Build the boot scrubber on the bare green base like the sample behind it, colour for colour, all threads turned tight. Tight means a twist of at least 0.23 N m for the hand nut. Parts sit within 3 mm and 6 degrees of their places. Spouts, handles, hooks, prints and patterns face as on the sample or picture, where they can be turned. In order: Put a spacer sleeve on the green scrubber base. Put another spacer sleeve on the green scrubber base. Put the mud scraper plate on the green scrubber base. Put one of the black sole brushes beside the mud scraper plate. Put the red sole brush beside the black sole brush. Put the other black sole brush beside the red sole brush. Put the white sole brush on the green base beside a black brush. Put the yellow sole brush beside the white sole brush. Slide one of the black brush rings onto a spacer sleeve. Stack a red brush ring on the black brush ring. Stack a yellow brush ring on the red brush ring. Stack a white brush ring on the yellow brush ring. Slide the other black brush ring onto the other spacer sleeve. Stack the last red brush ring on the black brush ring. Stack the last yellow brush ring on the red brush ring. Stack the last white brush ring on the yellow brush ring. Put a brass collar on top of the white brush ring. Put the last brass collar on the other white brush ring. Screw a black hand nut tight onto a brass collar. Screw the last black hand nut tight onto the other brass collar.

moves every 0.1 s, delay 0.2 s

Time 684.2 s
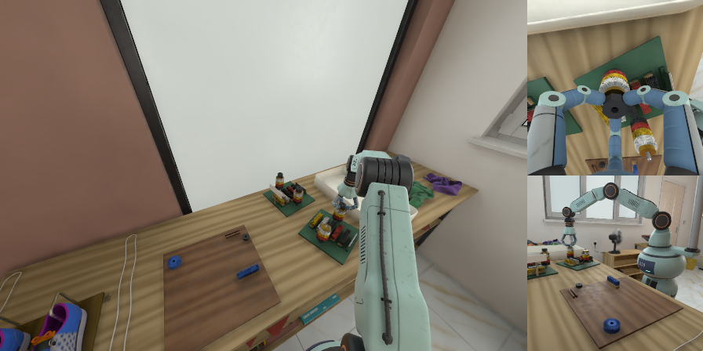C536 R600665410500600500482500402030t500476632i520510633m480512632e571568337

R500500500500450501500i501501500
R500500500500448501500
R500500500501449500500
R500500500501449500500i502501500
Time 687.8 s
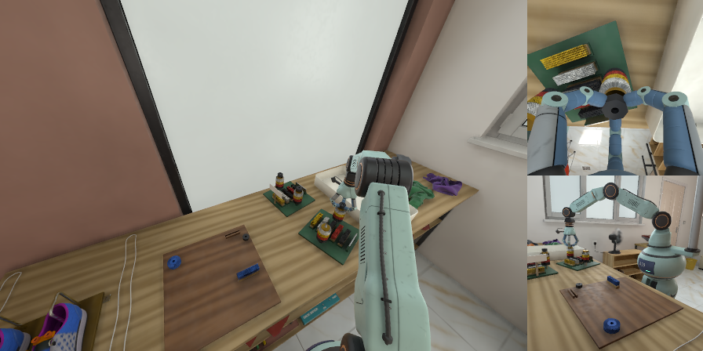C536 R600665410500600500599500489026t500479631i518511632m482511631e571568337

R499499499500552500500
R500499499499551500500
R500499500499552499500
R500499500500551499500
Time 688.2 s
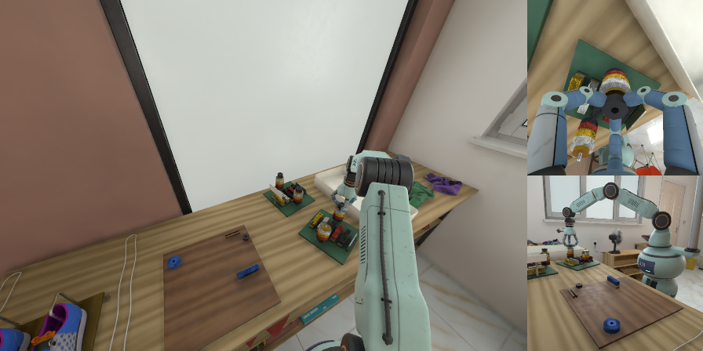C536 R600665410500600501563501422026t500479631i518510632m482511631e571567336

R500499500500547499500t500513492i481489486m518489487
R500499500500532500500t500504498i493496497m507495497
R500499500500513500500t500499500i500501500m499500500
R500499500500501500500t500497500i502502500m497501500
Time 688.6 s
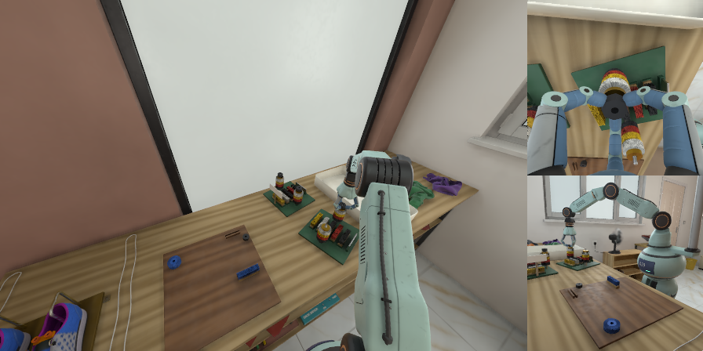C536 R600665410500600500493500400026t500479631i518510632m482511631e571568337

R500500500500494500500t500495500i503503499m496502499
R500500500500476500500m497501499
R500500500500459500500t500498500
R500500500500451501500i502501500m498500500
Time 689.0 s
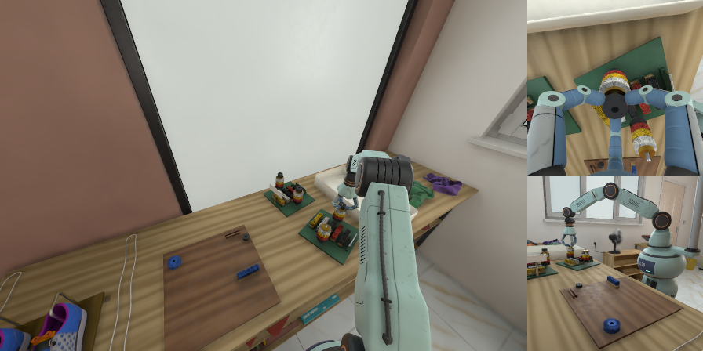C536 R600665410500600500485500401032t500476632i521511632m479513632e571567337

R500500500500450501500m499500501
R500500500500449500500t500499501
R500500500500449500500
R500500500500449501500
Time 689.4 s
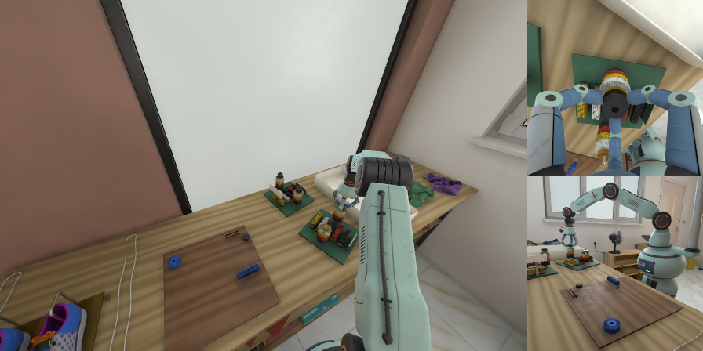C536 R600665410500600500550500414037t500473632i523513632m477513632e571568337

R500500500500448501500
R500500500500449501500m499500500
R500500500500449501500
R500500500500449500500
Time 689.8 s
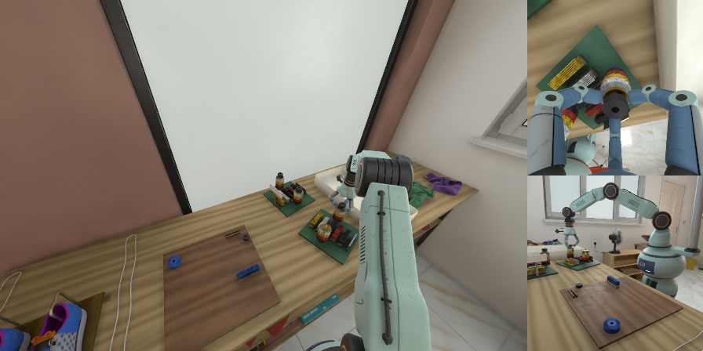C536 R600665410500600500596500473038t500472633i524513632m477513632e571568337

R500500500501449500500
R500500500500449501500
R500500500500449501500
R500500500500449501500
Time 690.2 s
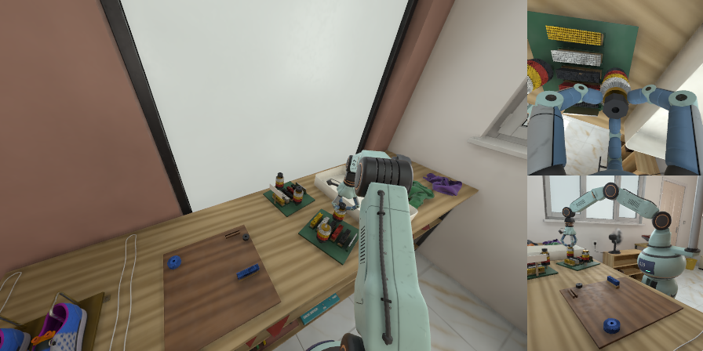C536 R600665411500600500588500547039t500472633i524513632m476513633e571567337

R500500500500449500500
R500500500500450500500
R500500500500452501500t500506500i496498501m505498500
R500500500500468501500
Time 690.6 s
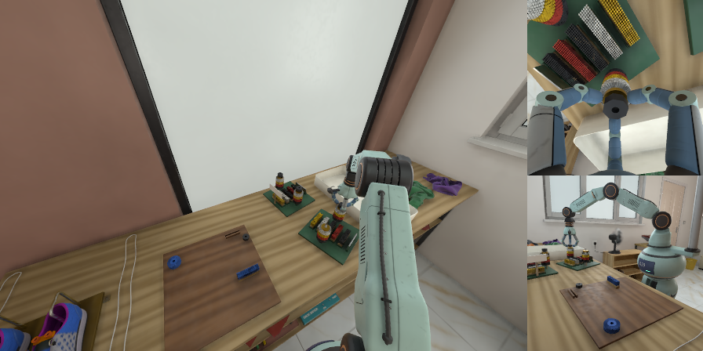C536 R600665410500600500530500595039t500472633i524513632m476513633e571568337

R500500500500487500500i496498500
Rt500503500i495498500m504497500
Rt500501498i495497497m504497497
Rt500509494i486492491m514492491
